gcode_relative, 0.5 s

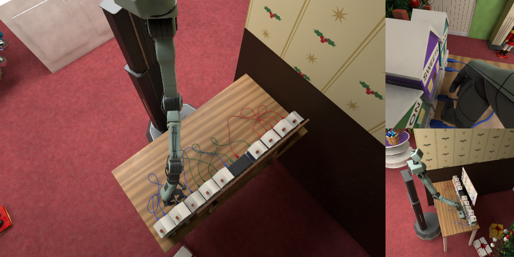R 487 -522 48, 49 -1 -87, -39 -90 -21, 6, tips 22 38 128, 24 74 130, 8 52 88, -13 48 79. Base. Camera 691 -550 1485, -26 28 -92, 80 60 -4

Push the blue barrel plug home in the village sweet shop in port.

G91 G1 X11.6 Y-3.7 Z-20.5 A0.0 B0.0 C0.0 S6.9
M100 (thumb) 0.0 -2.9 2.3
M100 (index) 0.0 2.9 2.1
M100 (middle) 0.0 0.0 3.1
M100 (ring) 0.0 -1.0 3.8
